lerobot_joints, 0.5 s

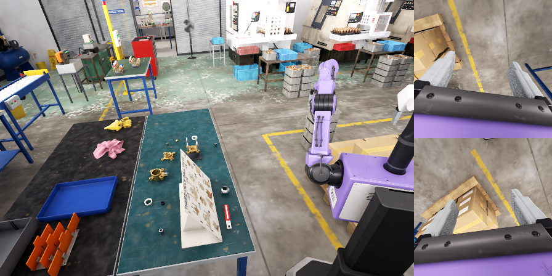R joints 152 40 68 98 6 -131 103, 394 -161 406, 0 0 -100, 0 100 0, 94. L joints 153 3 14 58 30 -118 50, 555 201 404, 0 0 -100, 0 100 0, 94. Torso joints 740. Base. Camera -738 480 982, 79 26 -55, 27 -96 -6
{"right_j1.pos": 151.5, "right_j2.pos": 39.8, "right_j3.pos": 68.2, "right_j4.pos": 97.9, "right_j5.pos": 5.7, "right_j6.pos": -131.5, "right_j7.pos": 103.0, "right_grip.pos": 100, "left_j1.pos": 152.7, "left_j2.pos": 3.4, "left_j3.pos": 14.2, "left_j4.pos": 58.1, "left_j5.pos": 30.3, "left_j6.pos": -118.0, "left_j7.pos": 49.9, "left_grip.pos": 100, "t1.pos": 739.6, "forward.pos": 0.0, "left.pos": 0.0, "turn_left.pos": 0.0}

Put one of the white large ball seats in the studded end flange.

{"right_j1.pos": 151.6, "right_j2.pos": 39.7, "right_j3.pos": 68.2, "right_j4.pos": 97.9, "right_j5.pos": 5.7, "right_j6.pos": -131.4, "right_j7.pos": 103.1, "right_grip.pos": 100, "left_j1.pos": 152.7, "left_j2.pos": 3.5, "left_j3.pos": 14.1, "left_j4.pos": 58.2, "left_j5.pos": 30.3, "left_j6.pos": -117.9, "left_j7.pos": 49.9, "left_grip.pos": 100, "t1.pos": 739.6, "forward.pos": 165.0, "left.pos": 17.0, "turn_left.pos": 12.1}
